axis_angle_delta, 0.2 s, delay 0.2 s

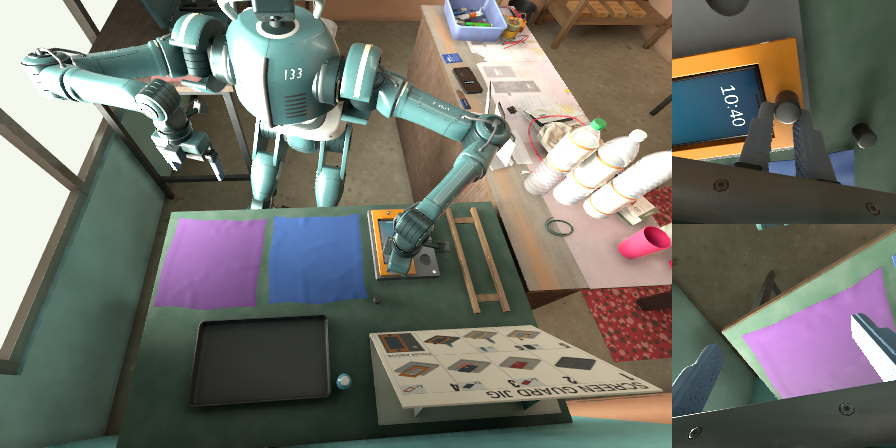R 323 -141 180, 0 0 -100, 0 100 0, 110. L 394 404 48, 0 2 -100, 100 -9 0, 18. Base. Camera 727 297 798, -48 -9 -87, -24 97 4

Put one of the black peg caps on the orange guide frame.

right position: 0.0 0.0 0.0
left position: 0.0 0.0 0.1; rotation: -0.91 0.41 0.01 0.7; gripper: 2.9
base: 0.0 0.0 0.0
